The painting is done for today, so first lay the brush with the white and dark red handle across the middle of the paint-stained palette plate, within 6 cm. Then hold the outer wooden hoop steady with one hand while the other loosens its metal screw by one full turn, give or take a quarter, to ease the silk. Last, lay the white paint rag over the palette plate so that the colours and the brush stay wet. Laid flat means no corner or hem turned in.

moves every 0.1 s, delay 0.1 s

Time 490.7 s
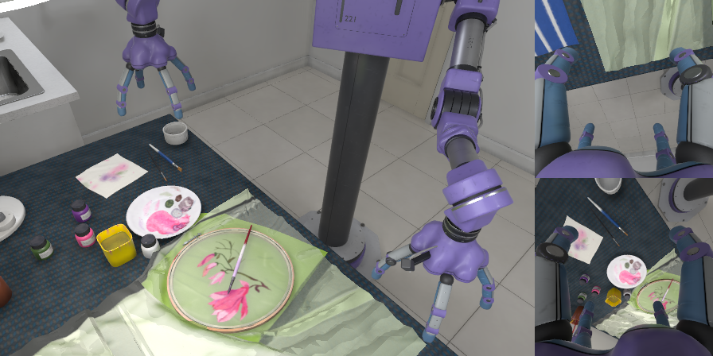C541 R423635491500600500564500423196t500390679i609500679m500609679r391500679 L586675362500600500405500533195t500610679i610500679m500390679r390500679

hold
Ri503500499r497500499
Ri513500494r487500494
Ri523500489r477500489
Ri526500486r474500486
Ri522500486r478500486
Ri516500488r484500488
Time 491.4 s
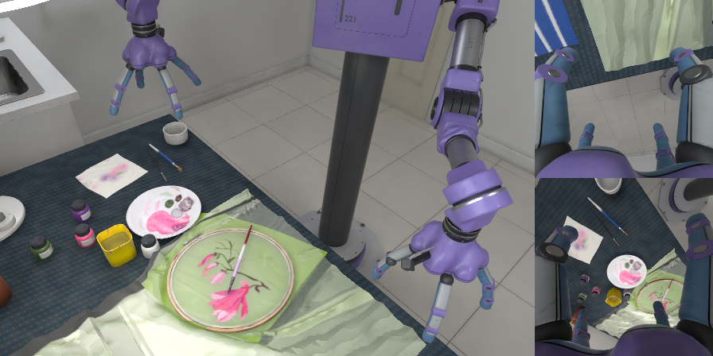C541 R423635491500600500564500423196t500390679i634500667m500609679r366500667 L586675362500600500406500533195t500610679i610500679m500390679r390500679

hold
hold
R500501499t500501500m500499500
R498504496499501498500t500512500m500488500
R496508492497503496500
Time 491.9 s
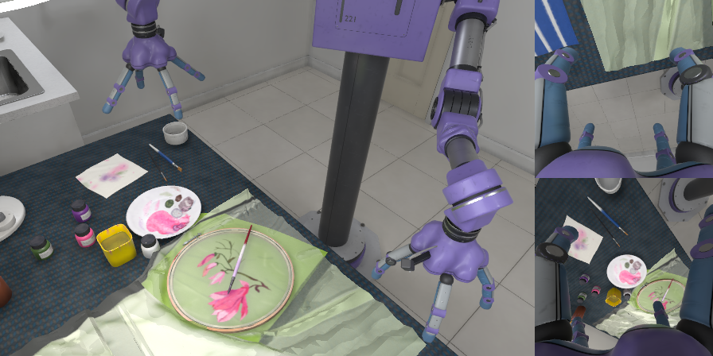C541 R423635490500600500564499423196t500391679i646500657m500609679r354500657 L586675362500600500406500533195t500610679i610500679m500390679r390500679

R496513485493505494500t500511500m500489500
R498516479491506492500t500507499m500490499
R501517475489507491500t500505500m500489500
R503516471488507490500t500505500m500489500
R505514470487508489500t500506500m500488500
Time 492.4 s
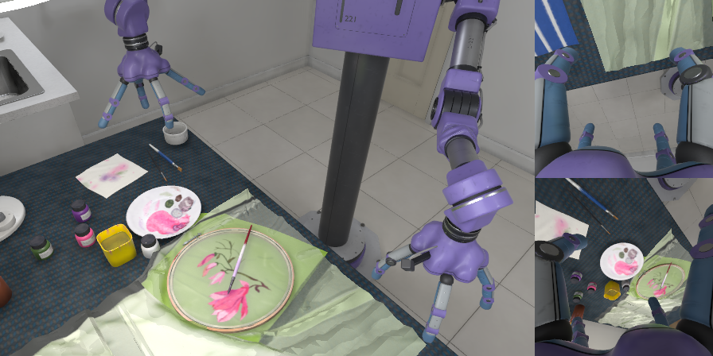C541 R423643480513598485555480419162t500407679i646500657m500589679r354500657 L586675362500600500406500533195t500610679i610500679m500390679r390500679

R507512470486508490500t500508500m500489500
R509510471485509490500t500508500m500489500
R509509473485509490500t500508500m500488500
R509508474486509491500t500508500m500488500
R508507475486510491500t500508500m500488500
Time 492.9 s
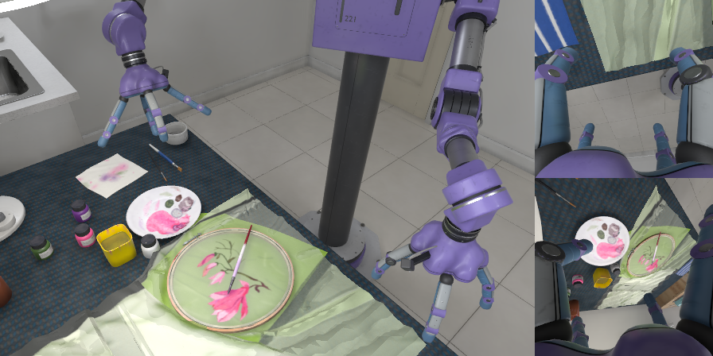C541 R427648464525588459536452420134t500418679i646500657m500572679r354500657 L586675362500600500406500533195t500610679i610500679m500390679r390500679

R508505477486510491500t500508500m500488500
R507504480486511491500t500508500m500488500
R506504482486511492500t500511500m500488500
R505504484487512492500t500512500m500488500
R505503486488513493500t500512500m500487500
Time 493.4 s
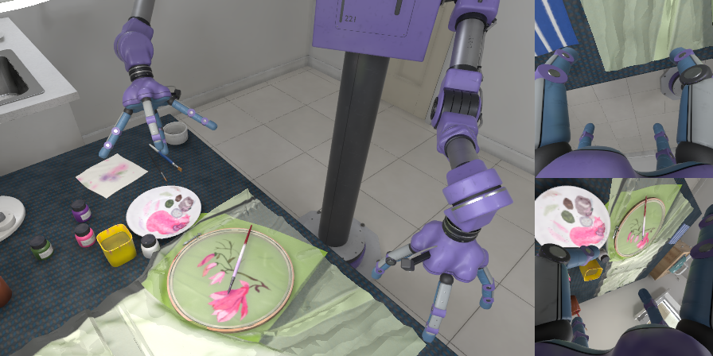C541 R430650452527571435512430429103t500433679i646500657m500555679r354500657 L586675362500600500406500533195t500610679i610500679m500390679r390500679

R505502488488513493500t500512500m500487500
R504502491488514493500t500512500m500487500
R503504493489515494500t500512500m500487500
R503503495490515494500t500512500m500487500
R503503497492516494500t500512500m500487500
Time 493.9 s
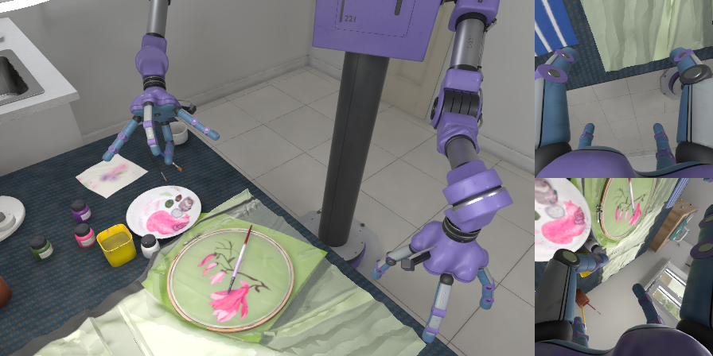C541 R431651446515553417487417445065t500451679i646500657m500536679r354500657 L586675362500600500406500533195t500610679i610500679m500390679r390500679

R505504498493516493500t500513500m500492500
R506504501494516493500t500513500m500493499
R507504502496515494500t500513500m500495499
R508504502497514495500t500510499m500498499
R510504501498514494500t500506497i498500501m500488495r502500501
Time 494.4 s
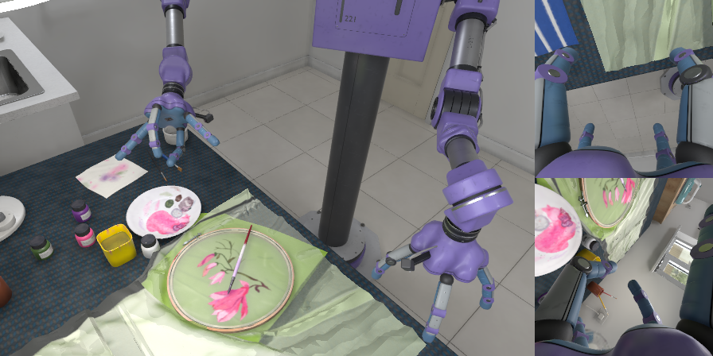C541 R433652446495544410464415461033t500471679i646500658m500524679r354500657 L586675362500600500406500533195t500610679i610500679m500390679r390500679

R514505501500515493500t500502499i499500500m500498499r501500500
R520505500501516491500t500507497i498500502m500489495r502500502
R525503499503515490500t500500502i502500498m500505503r498500498
R522501497503513490500t500498501i501500499m500502501r499500499
R520500495504511490500t500503499i498500502m500496498r502500502
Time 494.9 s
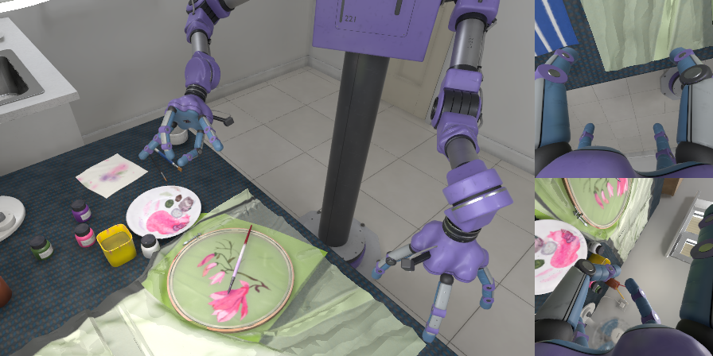C541 R441654446478547414443422472021t500478678i645500658m500518677r355500658 L586675362500600500406500533195t500610679i610500679m500390679r390500679

R519500493504510490500t500501501i504500496m500503502r496500496
R517500491505509490500i505500496m500504502r495500496
R515501488506508489500
R514503484507508488500
R513506481507508488500i501500499r499500499
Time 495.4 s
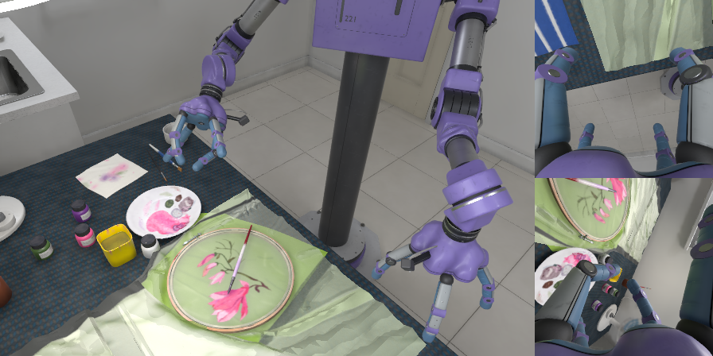C541 R450655442475558423425438477025t500477679i645500658m500522679r354500658 L586675362500600500406500533195t500610679i610500679m500390679r390500679

R513509478508509487500
R512512477509509486500
R512515475510508486500
R512517474511508487500
R513518473511509488500
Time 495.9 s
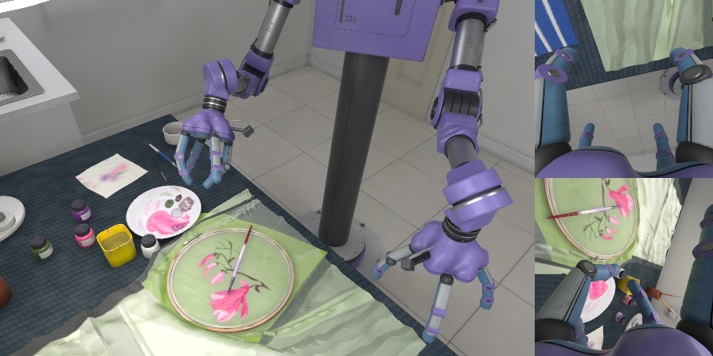C541 R457662430481575437409462482026t500477679i646500658m500523679r354500657 L586675362500600500406500533195t500610679i610500679m500390679r390500679

R515520473511509488500
R516521474512508488500
R517521475512509489500
R518521476512509490500
R519521478513509491500
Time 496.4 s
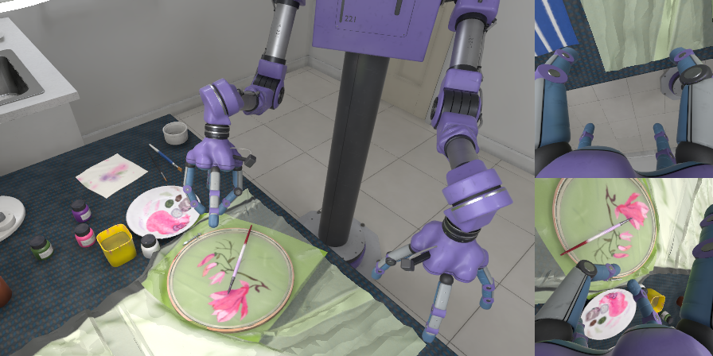C541 R466673416491590457401486492026t500477679i646500658m500523679r354500657 L586675362500600500406500533195t500610679i610500679m500390679r390500679

R519521479514509492500
R520520481514510493500
R520520485513510495500
R519520488513510496500
R518520491514511497500
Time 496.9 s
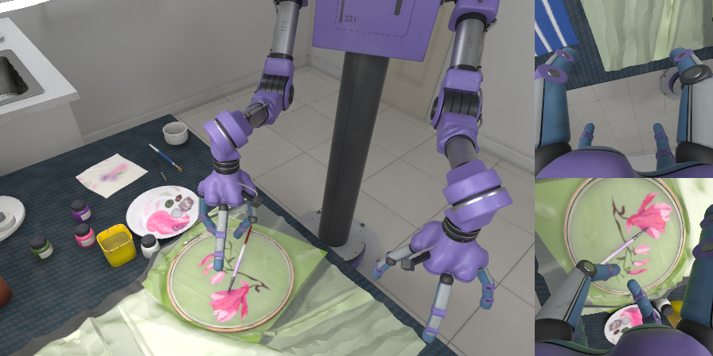C541 R477685407498598482400499508026t500477679i646500658m500523679r354500657 L586675362500600500406500533195t500610679i610500679m500390679r390500679

R516517494512510498500
R512513498510508499500
R508509499506505499500
R504504499503502500500
hold
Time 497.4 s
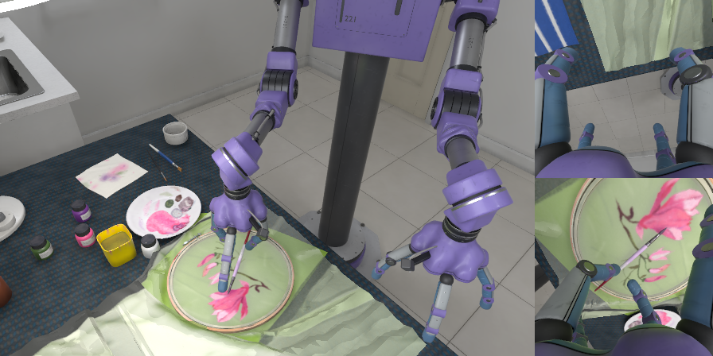C541 R483692406500600500403500523026t500477679i646500658m500523679r354500657 L586675362500600500406500533195t500610679i610500679m500390679r390500679

hold
hold
R499508500
R498517499
R498521499
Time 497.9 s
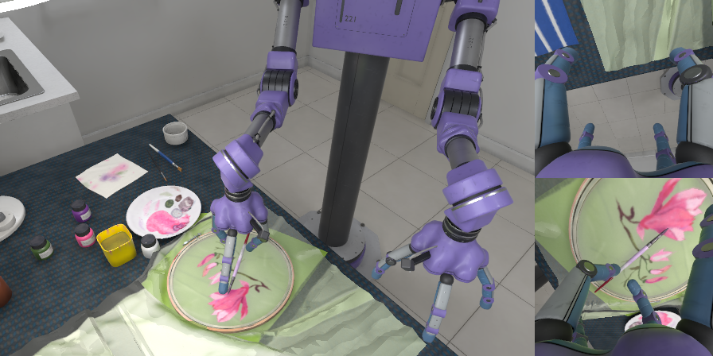C541 R483694405500600500403499523026t500477679i646500658m500523679r354500657 L586675362500600500406500533195t500610679i610500679m500390679r390500679

R498519499
R499516500
R499514500
R500512500
R500510500
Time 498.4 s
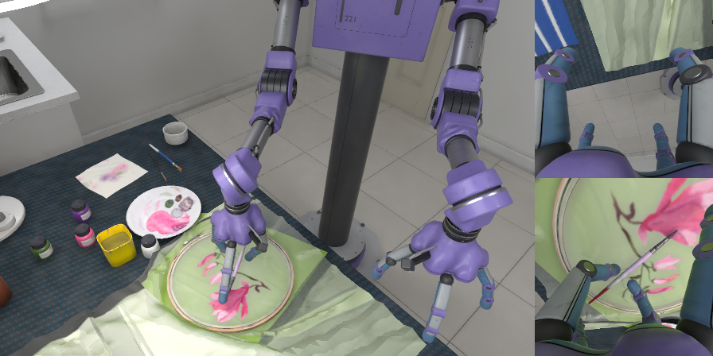C541 R482704405500600501403499523026t500477679i646500658m500523679r354500657 L586675362500600500406500533195t500610679i610500679m500390679r390500679

R500506501
hold
hold
R500501500t500505500m500495500
hold
Rt500506500m500495500
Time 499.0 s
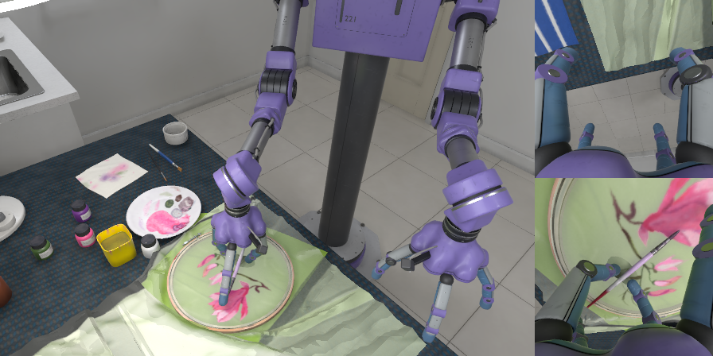C541 R482705405500600500403500523025t500478679i646500658m500522679r354500657 L586675362500600500406500533195t500610679i610500679m500390679r390500679

Rt500506499m500494499
Rt500506500m500494500
Rt500506500m500494500
Rt500505500m500494500
Rt500506499m500493499
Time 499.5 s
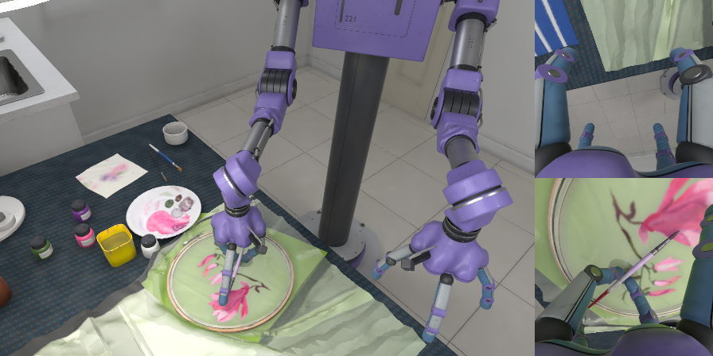C541 R482705405500600500403499523009t500486680i646500658m500515680r354500657 L586675362500600500406500533195t500610679i610500679m500390679r390500679

Rt500504499m500495499
Rt500506497i499500501m500492496r501500501
Rt500509495i495500504m500487493r505500504
Rt500512494i493500506m500483491r507500506
Rt500511494i492500506r508500506
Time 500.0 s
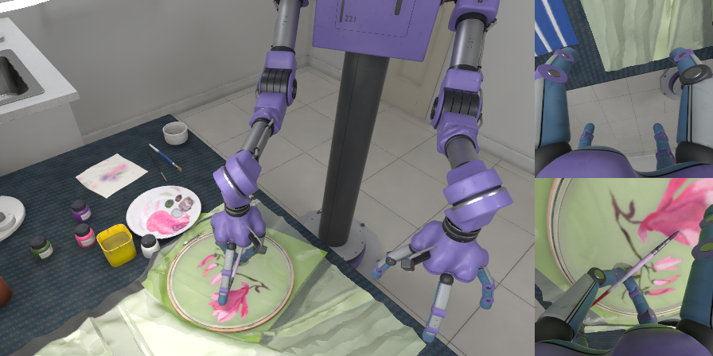C541 R482705405499600500403499523005t500489680i645500659m500513681r355500659 L586675362500600500406500533195t500610679i610500679m500390679r390500679

Ri492500506r508500506
Ri492500506r508500506
Ri492500505r508500505
Ri492500505r508500505
R502501500i492500505r508500505
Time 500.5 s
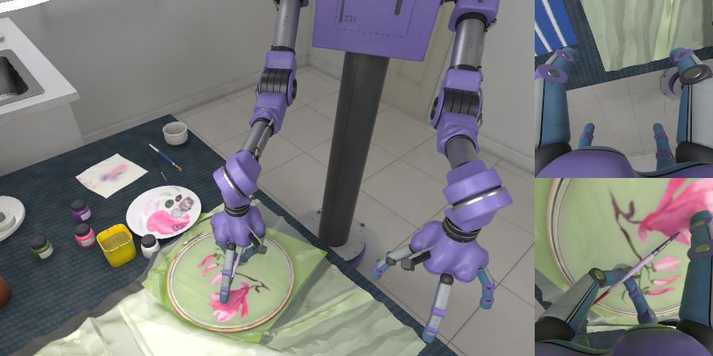C541 R482705405499600500403499523004t500490680i633500668m499513681r367500668 L586675362500600500406500533195t500610679i610500679m500390679r390500679

R502492500i492500505r508500505
R501481500i491500505r509500505
R498471502
R493468505500503499500i494500503r507500503
R484470513500508499500
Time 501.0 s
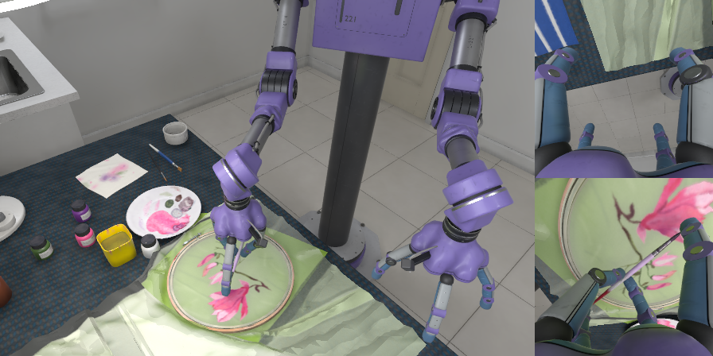C541 R482698406499600500403499522004t500490680i623500674m500513681r376500673 L586675362500600500406500533195t500610679i610500679m500390679r390500679

R474476522500512500500i494500503r507500503
R466482529501515500500
R461486533501518500500
R459488534501518500500
R458490534501518500500
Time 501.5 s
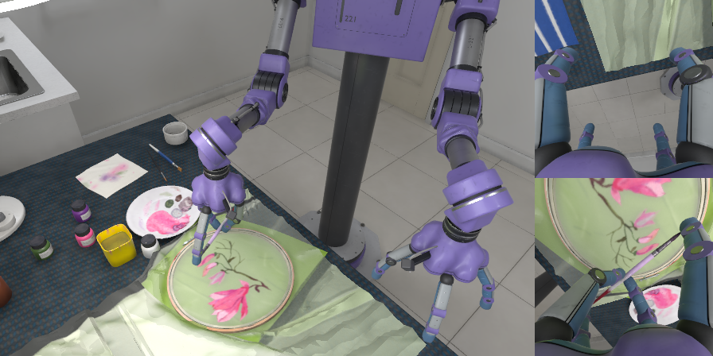C541 R468686418499600499410500544004t500490680i623500673m499513681r379499674 L586675362500600500406500533195t500610679i610500679m500390679r390500679

R457492533500518499500
R455495532500517499500
R454498530501515500500
R454501528501514500500
R454504527501514500500
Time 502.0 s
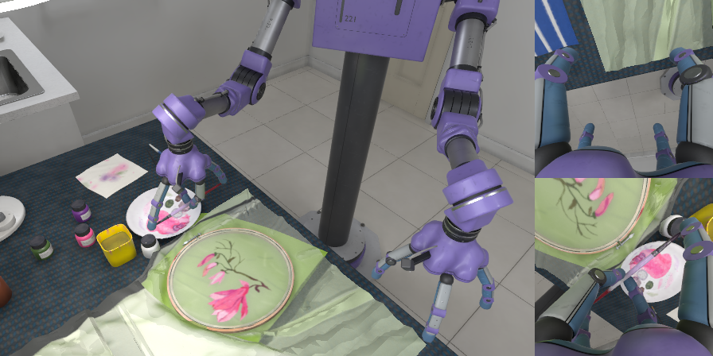C541 R445682435500600499428500570004t500490680i623500673m499513681r379499674 L586675362500600500406500533195t500610679i610500679m500390679r390500679

R456508525500512500500
R464513519500509500500
R473518514500507500500
R484521508
R493520503
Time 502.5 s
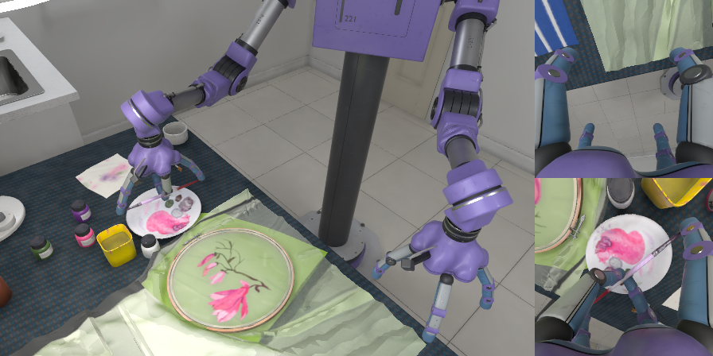C541 R425688447500600500444500583004t500490680i623500673m499513681r379499674 L586675362500600500406500533195t500610679i610500679m500390679r390500679

R498512501
hold
R501500500
hold
hold
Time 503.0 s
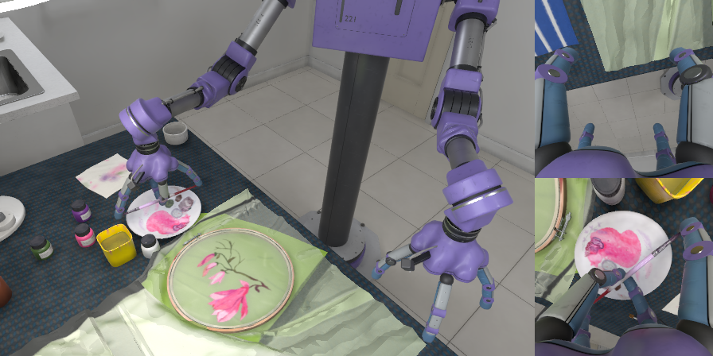C541 R423693448500600500444500583004t500490680i623500673m499513681r379499674 L586675362500600500406500533195t500610679i610500679m500390679r390500679

hold
R500508500
R500517500
R500519500
R500515500
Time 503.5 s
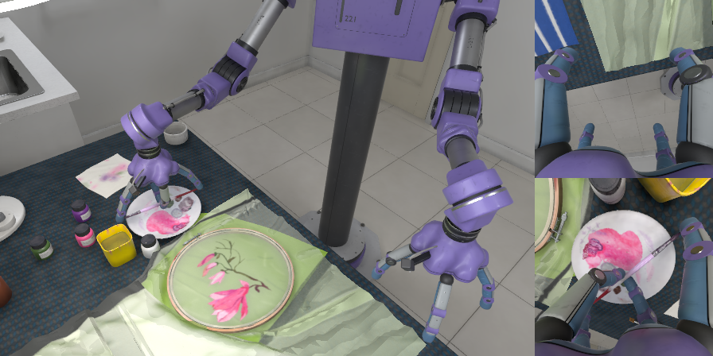C541 R423698448500600500444500583004t500490680i623500673m499513681r379499674 L586675362500600500406500533195t500610679i610500679m500390679r390500679

R500512500
R500510500t500508496i495500502m501487493
R500506500t500503499i498500501m500495498r501500501
Rt500499500i501500500m500501500r501500500
Rt500497500i500500501m500503500r501500500
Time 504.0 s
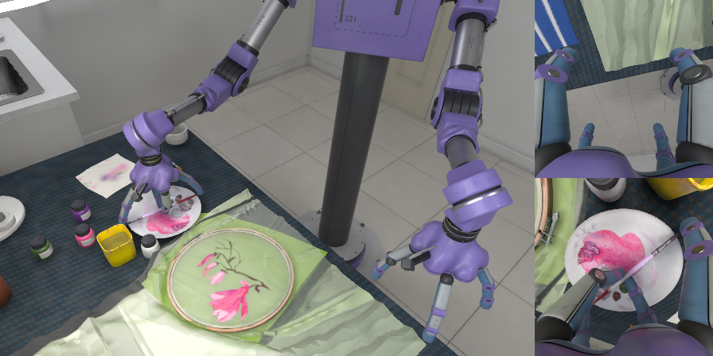C541 R423703448500600500444500583005t500489680i624499673m499514681r378499674 L586675362500600500406500533195t500610679i610500679m500390679r390500679

Rt500495499i499500500m500505499
Rt500489499i510500494m500511498r493500496
Ri513501491m500508498r485501491
Rt500494500i517501488m501504499r482501489
Ri512501491r483501488
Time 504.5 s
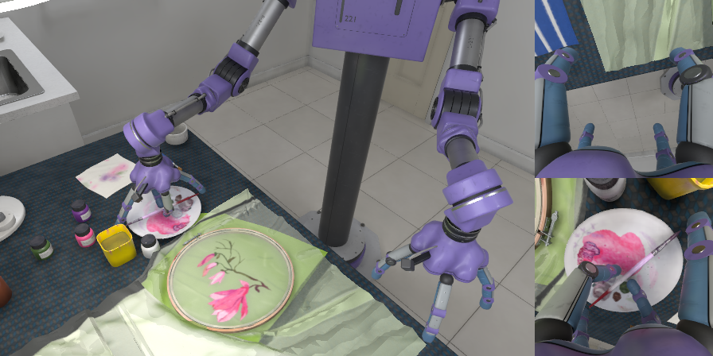C541 R423703448500600500444500583025t500478679i634500667m499523679r369500668 L586675362500600500406500533195t500610679i610500679m500390679r390500679

Ri509500493r490500493
Ri505500496r494500495
Ri502500498
hold
Ri501500499
Ri503500497
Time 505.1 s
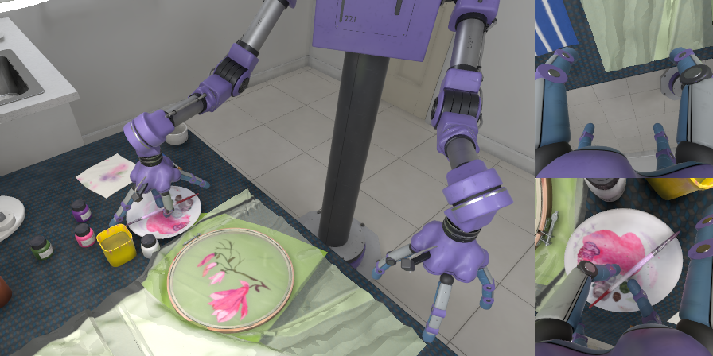C541 R423703448500600500444500583025t500478679i644500660m500522679r355500658 L586675362500600500406500533195t500610679i610500679m500390679r390500679

R500498500 L499500500t500494500i494500500m500506500r506500500
R500490500 L492503502500503501500t500488500i488500500m500512500r512500500
R500479500 L483505505500506503500t500489500i488500500m500512500r512500500
R501468498 L471509508500510505500t500491500i489500500m500511500r511500500
R505463494500498500500 L462512510500512507500t500494500i489500500m500511500r511500500
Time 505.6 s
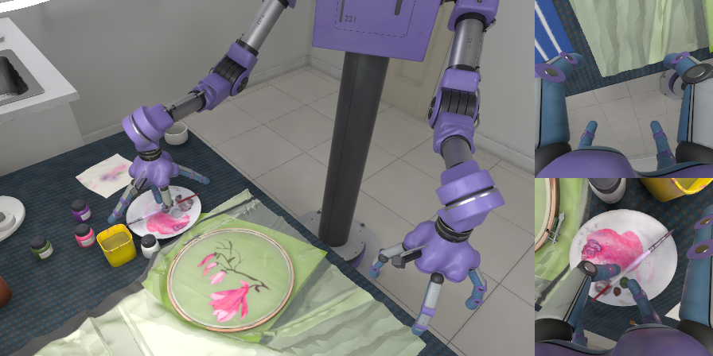C541 R423697448500600500444500583025t500478679i644500660m500522679r354500658 L581676363497600500408497538176t500598679i598500679m500402679r402500679

R516470482500494500500 L455514513500514507500t500495500i489500500m500511500r511500500
R527481471501490500500 L453514515500515508500t500495500i489500500m500511500r511500500
R534492463501487500500 L451514516499514508500t500493500i489500500m500511500r511500500
R535498462500486500500 L451513516499513508500t500492500i489500500m500511500r511500500
R533500465500488500500 L451513517499513508500t500491500i488500500m500512500r512500500
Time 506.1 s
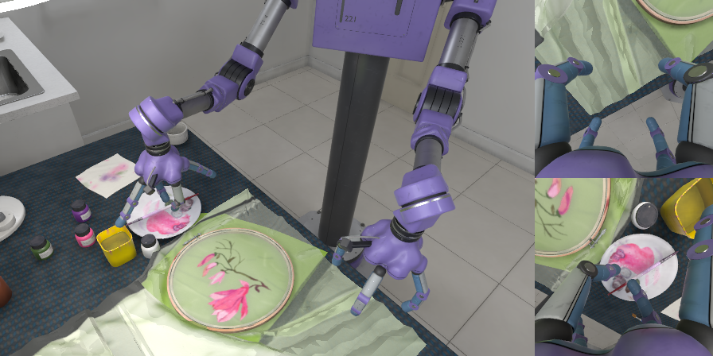C541 R435686435500600500432500573025t500478679i644500660m500522679r354500658 L556684371484599502422486561150t500588679i581500679m500419679r419500679

R529500469500489500500 L452513517498512508500t500491500i488500500m500512500r512500500
R521500476500492500500 L452513518498511507500t500491500i488500500m500512500r512500500
R513501485500495500500 L453513518498510506500t500491500i488500500m500512500r512500500
R507501493 L455513517498508505500t500491500i488500500m500512500r512500500
R503500498499499500500 L460514517498506504500t500490500i488500500m500512500r512500500
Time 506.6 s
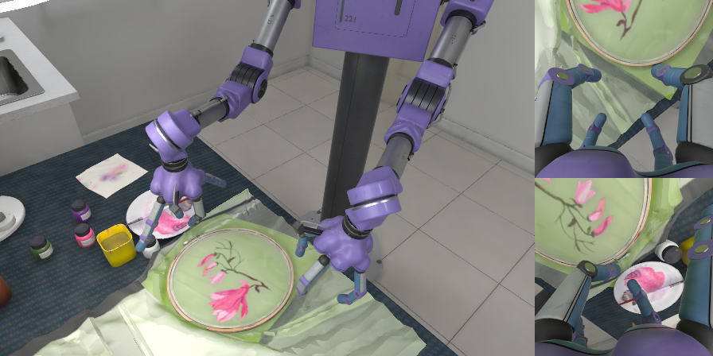C541 R446686422500600501421499562025t500478679i644500660m500522679r354500658 L530691381473596505438479576119t500574679i564500679m500436679r436500679

R500500500 L470512513498504502500t500489500i488500500m500512500r512500500
L480509509499502501500t500488500i487500500m500512500r512500500
L490504504t500488500i487500500m500513500r513500500
L497501501t500487500i487500500m500513500r513500500
L500500500t500487500i487500500m500513500r513500500
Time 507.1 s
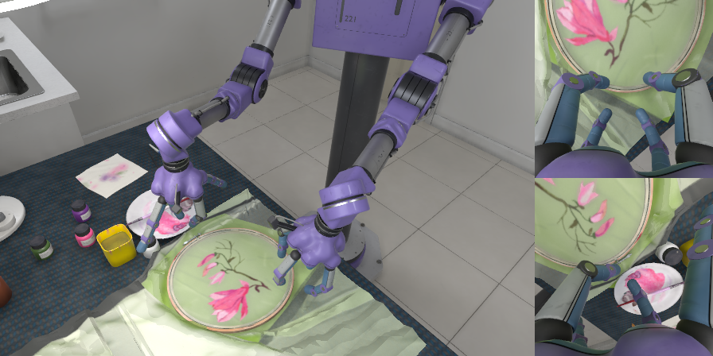C541 R447686422500600500421500561025t500478679i644500660m500522679r354500658 L518695386471596504443479579083t500557679i546500679m500454679r454500679

Lt500487500i487500500m500513500r513500500
Lt500487500i488500500m500513500r513500500
Lt500487499i494500499m500506499r506500499
Lt500487499i495500499m500505499r505500499
Lt500497499i495500498m500505498r505500498
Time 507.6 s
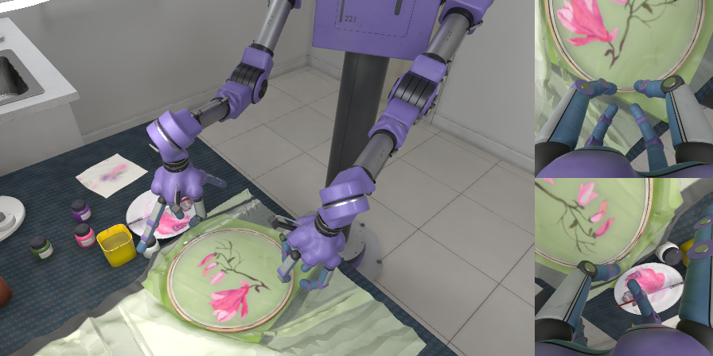C541 R447686422500600500421500561025t500478679i644500660m500522679r354500658 L518695386471596504443479579047t500536679i530500679m500470679r470500679

Lt500493497i484500494m500516494r516500494
Lt500496500i499500500m500501500r501500500
Rt500507499i492500506m500500502r510500508 Lt500497501
Rt500524494i461502524m499503506r546501528 Lt500499502
Rt500539488i423504531m499505507r580503533 Lt500497498i496500498m500504498r504500498
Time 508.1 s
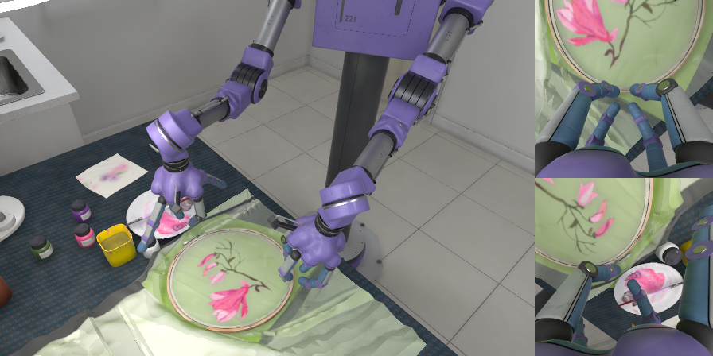C541 R447686422500600500421500561022t500482679i638500665m500523680r359500662 L518695386471596504443479579035t500529678i525500678m500475678r475500678

Rt500539485i413505522m499512508r592503524 Lt500489494i482500491m500517491r517500491
Rt500527486m499505505r577502508 Lt500482490i473500484m500527484r527500484
Ri467502500 Li478500487m500522487r522500487
Rt500505496i487500499m500498500 Lt500492496i488500493m500512493r512500493
Rt500500501i489499496m500495497r510500496 Li491498495r509498495
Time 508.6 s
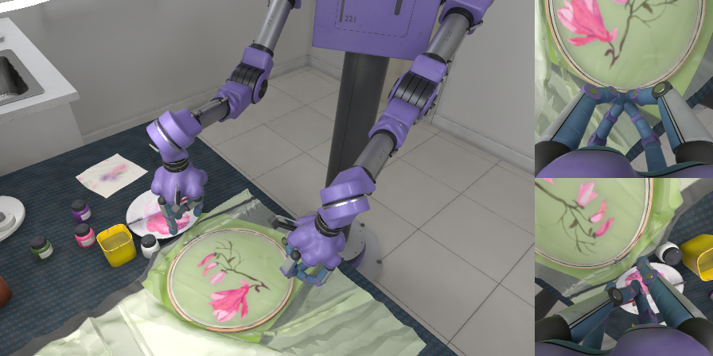C541 R447686422500600500421500561000t500524663i540505691m499534690r463503690 L518695386471596504443479579005t500515671i509502669m500490669r491502669

Rt500497503i491497485m501492484r509499484 Li492499495r508499495
Rt500481513i489496462m501491461r506498462 Lm499509494
Rt500478514i500496449m501503451r495497452 Lt500495497
Rt500476516i509497457m501503458r489498463
Rt500474516i511499480m501497465 Li493500494m500508494r508500494
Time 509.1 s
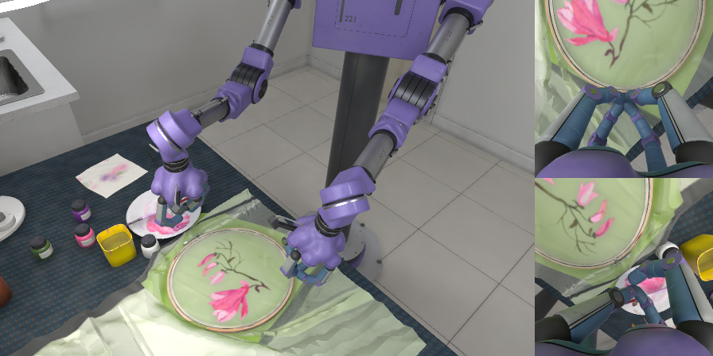C541 R447686422500600500421500561000t500514671i523501647m500532655r475501647 L518695386471596504443479579005t500515672i509502670m500490670r491502669

Rm500504489r493500495 Lr507500494
Ri505500497m500503496r497500496
R500501500t500499500i503500497m500501497r498500495 Li493500495m500507495r506500495
R500507500m500500498 Lt500499500i499500499m500501499r501500499
R500515500 Lt500508504i512500506m501489505r489500506
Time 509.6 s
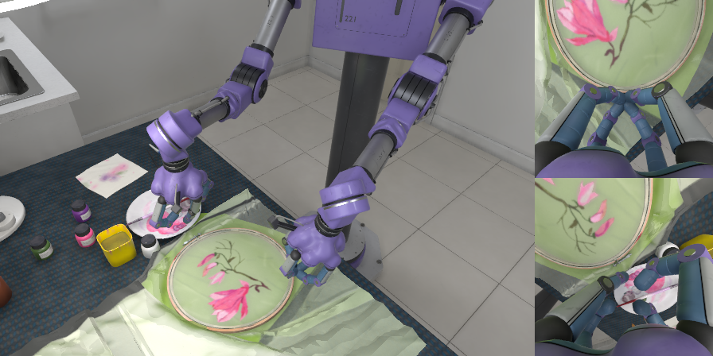C541 R447686422500600500421500561015t500500678i534500633m500535633r466500633 L518695386471596504443479579005t500515672i509502669m500490669r491502669

R500523501 L500501500t500514507i521500510m501479509r479500510
R499527501 L499502500t500514506i521500509m501480509r479500509
R499525501 L498504501i513500505r486500505
R500520500 L498506501t500503501i505499502m500495502r495499502
R500514500 L497508502
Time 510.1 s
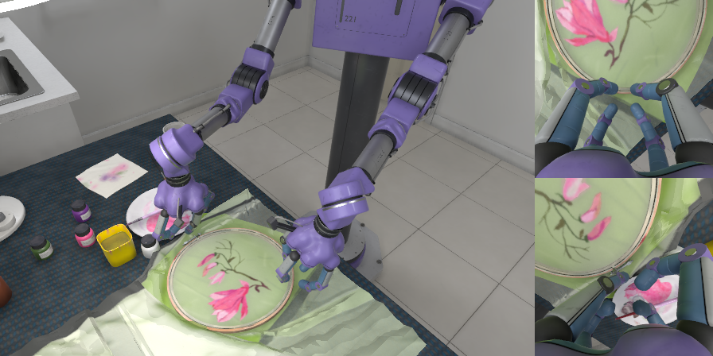C541 R446698422500600500421500561015t500500678i534500632m500534632r466500632 L518697386471596504443479579041t500530679i530502678m501469679r469502678

R500511501 L497509502
R500507500 L498507502m500501500r501499500
Li499499500
hold
Lt500499500m499501500r501499500
L500501500i499499500
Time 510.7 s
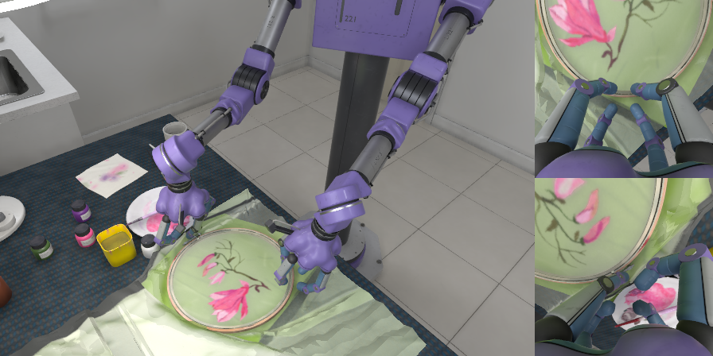C541 R446702422500600500421500561015t500500678i534500632m500534632r466500632 L517700387471596504443479579041t500530679i531501679m501470679r470501679

L499505501
L498508501
L498510501
L499509501
L500507501
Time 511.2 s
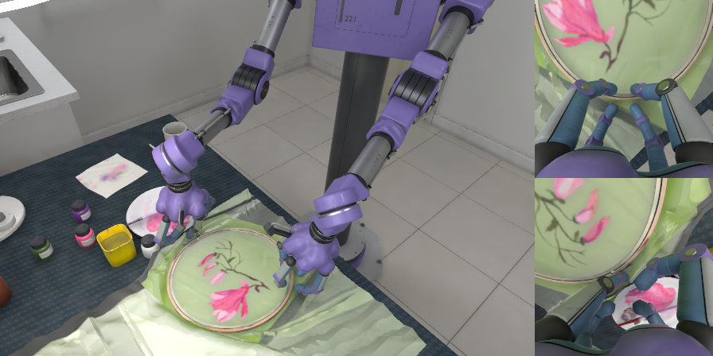C541 R446702422500600500421500561015t500500678i534500632m500534632r466500632 L516703388471596504443479579040t500530679i530500679m500470679r470500679

hold
hold
Lt500495500i495500500m500504500r505500500
Lt500488500i487500500m500512500r512500500
Lt500488500m500512500r512500500
Lt500498499i495500498m500504498r504500498
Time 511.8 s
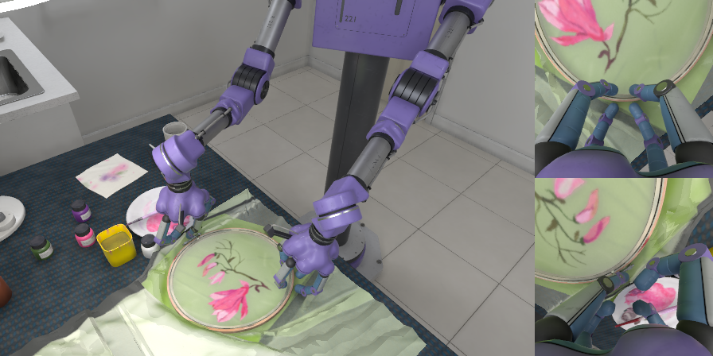C541 R446702422500600500421500561015t500500678i534500632m500534632r466500632 L516704388471596504443479579031t500525679i526500680m500474679r474500679

Lt500492496i489500494m500511495r511500495
Li491500496m500509496
Lt500493498r509500497
Li492499497m501506497r507501497
L499501500t500496499i492498496m501507497r507501497
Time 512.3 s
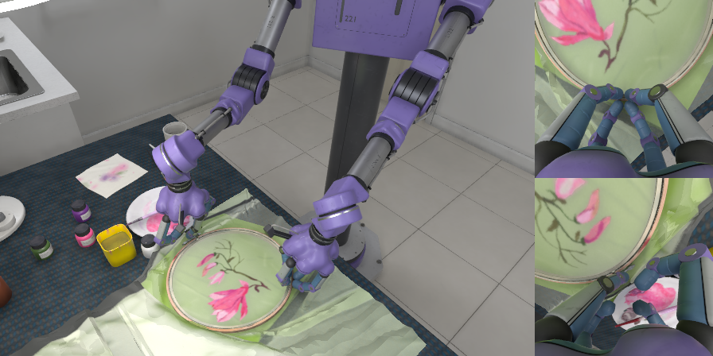C541 R446702422500600500421500561015t500500678i534500632m500534632r466500632 L516704388471596504443479579012t500516677i516502678m499484677r484499677

L499502500t500495498i491498495m501508496r508501496
L499503500t500495497i490498494m502509495r510502495
L500504501t500493497i488498494m502510495r511502495
L500505501t500494496r511503494
L500506501t500494497i490497495r510503495
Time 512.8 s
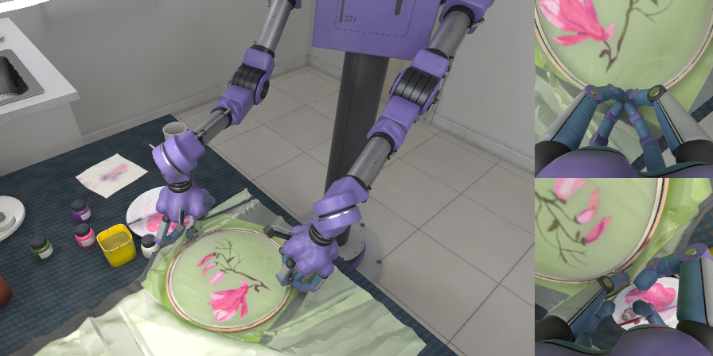C541 R446702422500600500421500561015t500500678i534500632m500534632r466500632 L516704387471596504443479579010t500515677i515503677m497486677r485497677

Lt500495497i491497495m503508496r509503495
Lt500496498i493496496m503506497r508503496
Li494496497r507503496
Lm503505497
Lt500497499i495496498m503505498r507503497
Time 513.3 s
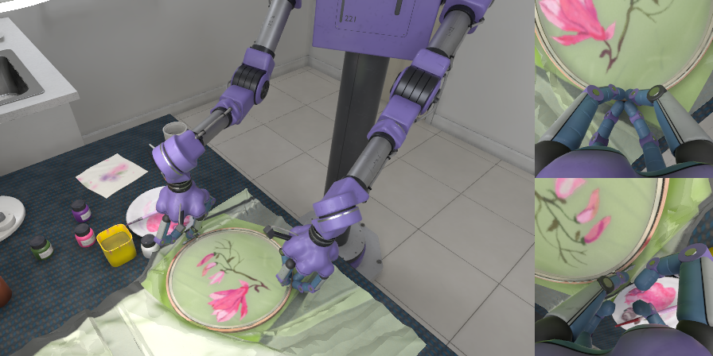C541 R446702422500600500421500561015t500500678i534500632m500534632r466500632 L516705387471596504443479579009t500515677i513504677m497486677r485497677

Lm503504498r506503497
hold
Li496496498m503504498r506503498
Lt500498499i497496499m503503499r505503498
Lt500499499i498496499m503502499r504503498
Lt500499500r503503499
Li499496500m503501500r502503499
hold
Lt500501500i500496500m503500500
R499502500 Lr501503500
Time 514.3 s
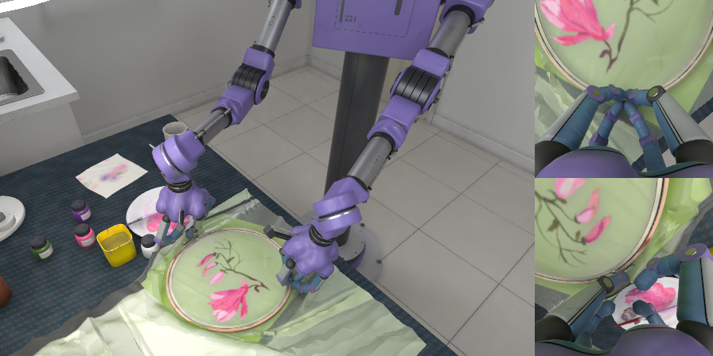C541 R446702422500600500421500561015t500500678i534500632m500534632r466500632 L516705387471596504443479580010t500514678i513504677m498485678r484497678

R498504500 Li501496501m502500500
R498505500 Li500496501
R499504499 Lt500498500i498496500m502503499r503503499
R500504499 Lr504503498
R500504500 Lm502502499r503503498
